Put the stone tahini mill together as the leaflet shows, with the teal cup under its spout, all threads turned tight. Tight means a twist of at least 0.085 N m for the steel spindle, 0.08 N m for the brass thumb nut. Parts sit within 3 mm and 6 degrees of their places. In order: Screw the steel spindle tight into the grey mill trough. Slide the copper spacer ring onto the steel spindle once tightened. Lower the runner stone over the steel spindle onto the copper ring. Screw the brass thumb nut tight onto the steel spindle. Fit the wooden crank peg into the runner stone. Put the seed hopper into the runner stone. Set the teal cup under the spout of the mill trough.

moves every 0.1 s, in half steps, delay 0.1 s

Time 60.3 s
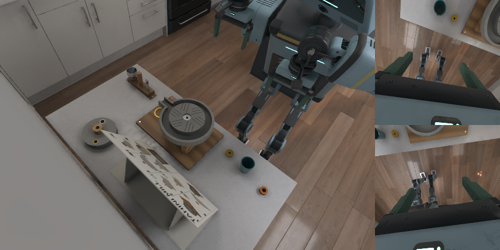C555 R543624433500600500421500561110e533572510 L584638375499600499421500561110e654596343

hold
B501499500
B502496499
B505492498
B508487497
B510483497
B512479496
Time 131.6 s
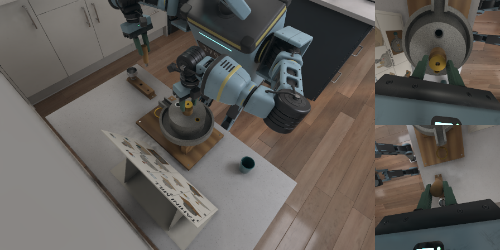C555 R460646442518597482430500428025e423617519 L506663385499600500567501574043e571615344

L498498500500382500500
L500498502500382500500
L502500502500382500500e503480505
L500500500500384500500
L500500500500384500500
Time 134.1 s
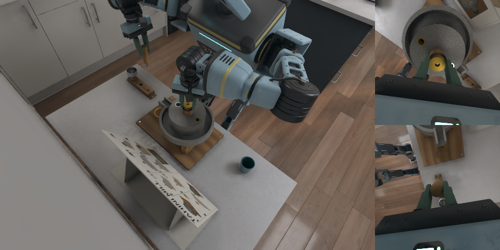C555 R460646442518597482430500428025e423618519 L505663385499600500411499546035e572607346

L502500500500618500500e494516497
L502500500500618500500
L502500500500618500500
L502500498500618500500e496516497
L502500498500618500500
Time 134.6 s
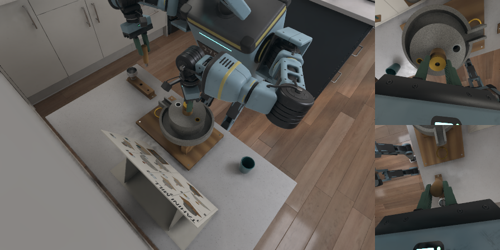C555 R460646442518597482430500428025e423617519 L505663386500600500500500600034e571612345

L502500498500618500500
L502500498500618500500e501514496
L502500498500618500500
L502500498500616500500
L502500498500618500500e498514498
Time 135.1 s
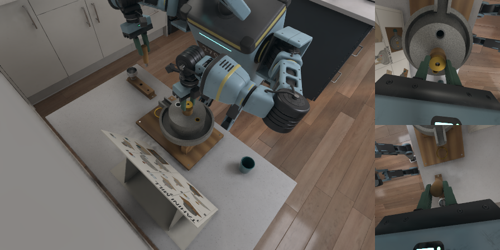C555 R460646442518597482430500428025e423617519 L505663386500600499589501545034e570617344

L502500498500618500500
L502500498500618500500e500510498
L502500498500618500500
L502500498500618500500
L502500498500616500500e500512498
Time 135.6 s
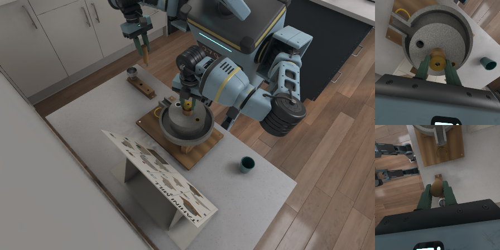C555 R460646442518597482430500428025e423618519 L505663386499600499581500441034e569621343

L502500498500618500500
L502500498500616500500
L502500498500618500500e498512500
L502500498500610500500
L502500498500568500500
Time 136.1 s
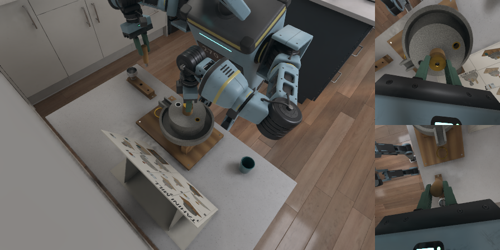C555 R460646442518597482430500428025e423618519 L505663386498600499485499401034e568625343

L502500498500526498500
hold
hold
L502500498500486500510
L502500498500468500509
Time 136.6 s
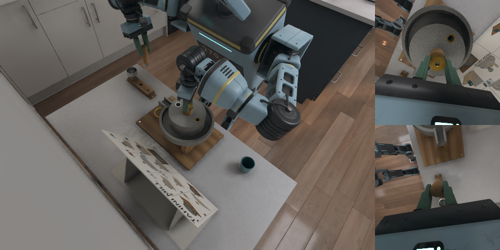C555 R460646442518597482430500428025e423618519 L505663386499600500465499406034e568625343

L500500500500434500500e502490500
L500500500500400500500
L500500500500384500500e504482501
L500502500502382498500
L500500500500382500500
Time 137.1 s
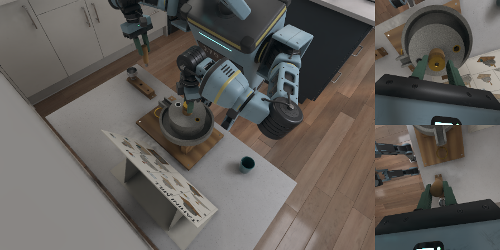C555 R460646442518597482430500428025e423617519 L505663385499600499543500410043e569622343

L500500500500382500500e504484501
L500500500500382500500
L500498500500382500500
L500500502500382498500e500486502
L500500500500382498500
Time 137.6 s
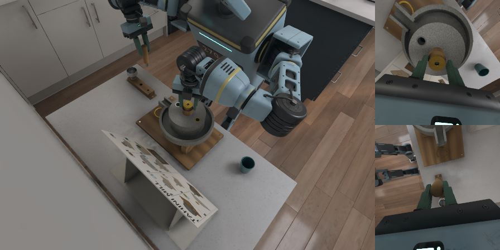C555 R460646442518597482430500428025e423617519 L505663385499600500600501497043e570618344

L500500500500382500500e503480505
L500500500500382500500
L500498500500380500500
L500500500500380500500e504484503
L500500500500384500500
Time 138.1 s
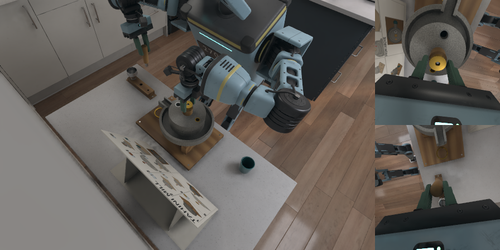C555 R460646442518597482430500428025e423617519 L505663385499600500547500588043e571614344

L500500500500384498500e504482503
L500500500500382500500
L500500500500380500500e503480505
L500502500500382500500
L500498500500382500500e505478505
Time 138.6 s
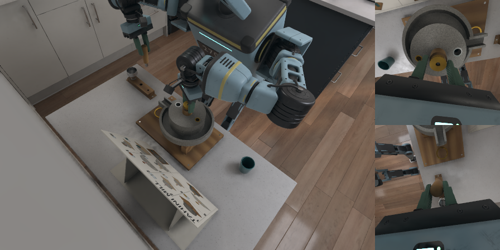C555 R460646442518597482430500428025e423617519 L505663385499600500452500588043e571610345

L502500502500382500500
L500500502500382500500e501476508
L500500500500382500500
L500498498500382500500
L500500500502382500500e505478507
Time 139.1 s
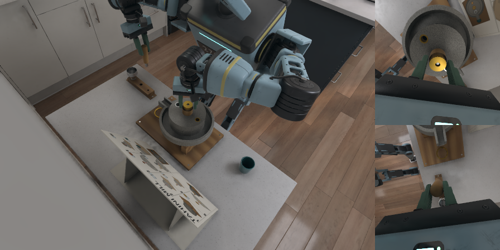C555 R460646442518597482430500428025e423617519 L505663386499600500401499486043e572603347

L500500500500390500500
L500498500500430500500
L500500500
L500500498500496500500
hold
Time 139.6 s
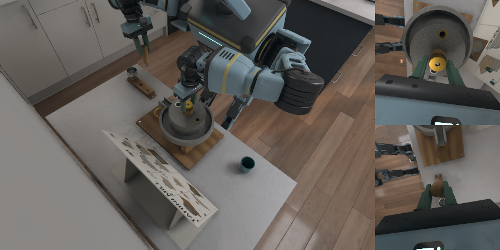C555 R460646442518597482430500428025e423617519 L505663386499600500429499430043e573600348

L500500500500502500487
L500500500500512500500
L500500500500528500500
L500500500500566500500e496510497
L500500502500600500500
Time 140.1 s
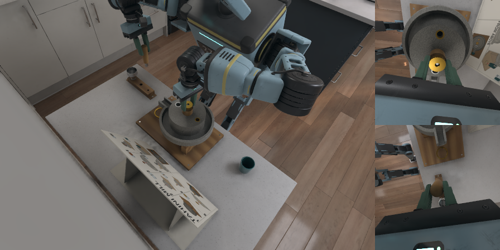C555 R460646442518597482430500428025e423617519 L505663385499600500414499449034e573602347

L500500502500616500500
L500500502500618500500e497520493
L502500502502618500500
L502500502502618500500
L502500502500620500500e495522495
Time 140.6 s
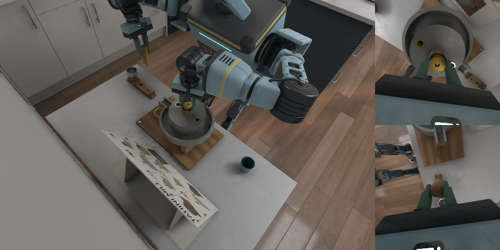C555 R460646442518597482430500428025e423617519 L505663385499600500410499543034e572606346

L504500503500618500500
L504500501500618500500e499516496
L504500501500618500500
L504500501500620500500e499518496
L504500499500620500500
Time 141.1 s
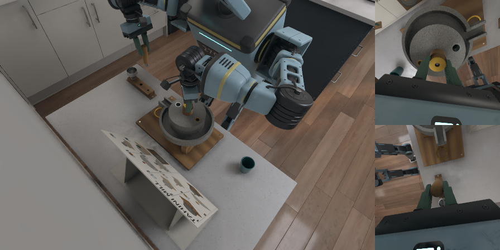C555 R460646442518597482430500428025e423617519 L505663386499600500509500600034e571613344

L504500499500618498500e498512498
L504500499500618498500
L505500497500618500500
L505500497500618500500e498514498
L503502496500618500500
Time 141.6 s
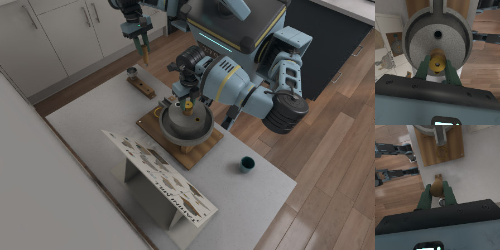C555 R460646442518597482430500428025e423618519 L505663386499600500588501547034e570617344

L503502496498618500500
L503502496498618500500e496514499
L501502496500620500500
L501502496500618500500e500512498
L501502496500618502500
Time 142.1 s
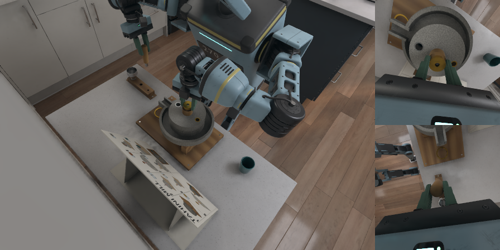C555 R460646442518597482430500428025e423617519 L505663386499600500575500434034e569621343

L501502496500620502500
L498502498500618502500e498510500
L498502498500618500500
L498502498500610500500
L498502498500570502500
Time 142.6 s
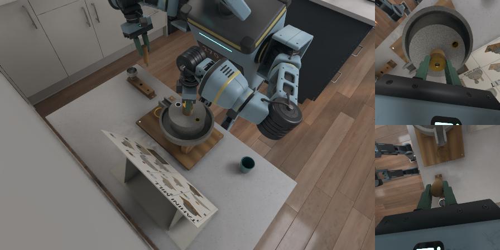C555 R460646442518597482430500428025e423618519 L505663386499600500486500401034e568624343

hold
L500500500500504500500
hold
hold
L500500500500488500510
L500500500500470500509e502492500
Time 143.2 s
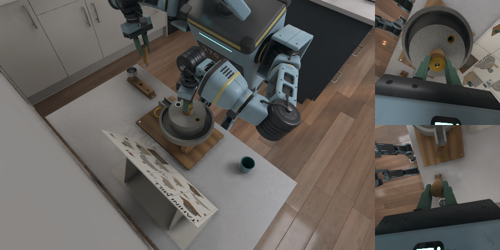C555 R460646442518597482430500428025e423618519 L505663385499600500466499406034e568625343

L498500500500434500500
L500500500500400500500
L500502500500386500500e502488500
L500500500500382500500
L500500500500382500500e504484501
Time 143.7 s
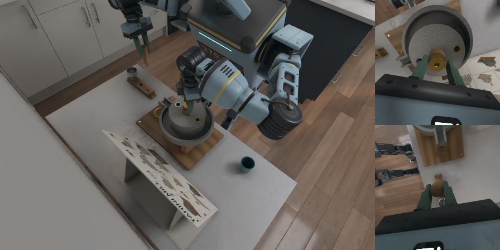C555 R460646442518597482430500428025e423618519 L505664385499600499542500409043e569622343

L500498500500382500500
L500500500500382500500
L500502500500380500500e504484501
L500500500500382500500
L500500500500382498500
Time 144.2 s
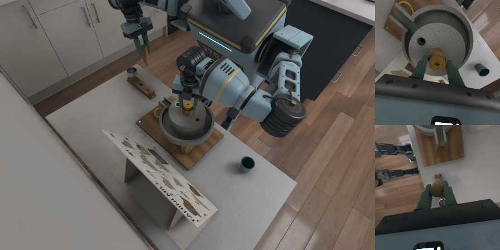C555 R460646442518597482430500428025e423617519 L505663385499600499599501486043e570619344

L500500500500382498500e502486500
L500500500500382500500
L500498500500382500500e506478503
L502500500500382500500
L500500500500382500500
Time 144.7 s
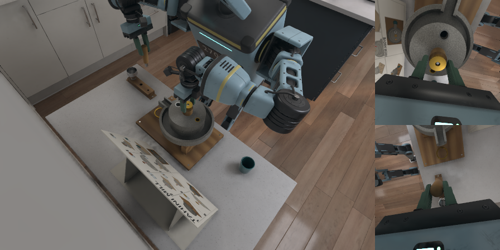C555 R460646442518597482430500428025e423617519 L505663385500600500557500582043e570615344

L500500500500382500500e504484503
L500500500500382500500
L500500502500382500500e506480503
L500500502500382498500
L500498500500382500500
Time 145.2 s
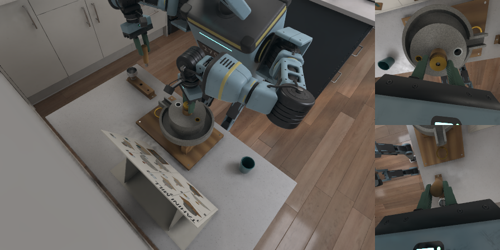C555 R460646442518597482430500428025e423617519 L505663385499600500453500588043e571610345

L500500500500382500500e505478505
L500500500500382500500
L500500500500382500500
L500500500500382500500e505476507
L500500500500382500500
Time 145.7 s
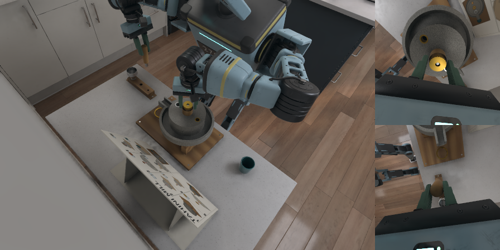C555 R460646442518597482430500428025e423617519 L505663386499600500400499497043e572605346

L500498500500390500500
L500500500500432500500
L500500500500474500500
hold
hold
